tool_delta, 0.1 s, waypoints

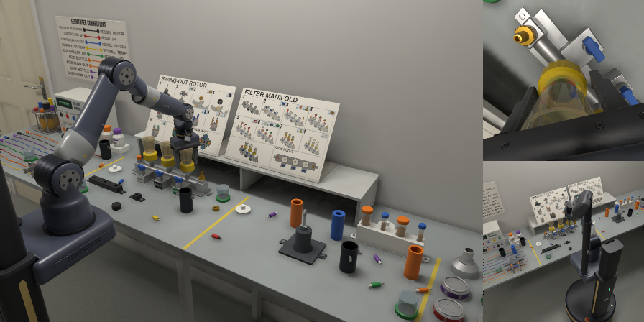R -234 736 1532, 0 100 0, -84 0 -54, 69. Base. Camera 853, 0 43 90, 100 1 0

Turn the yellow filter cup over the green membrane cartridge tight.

R500499500500500448500 B500500500
